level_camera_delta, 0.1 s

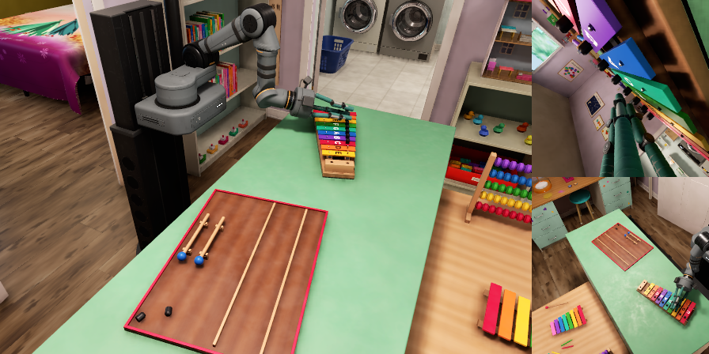R 297 585 1213, 98 22 2, -22 98 -1, 21. Base. Camera 665, 1 58 81, 100 -2 0

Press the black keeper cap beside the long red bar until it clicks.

R510500550501500500500 B500500500
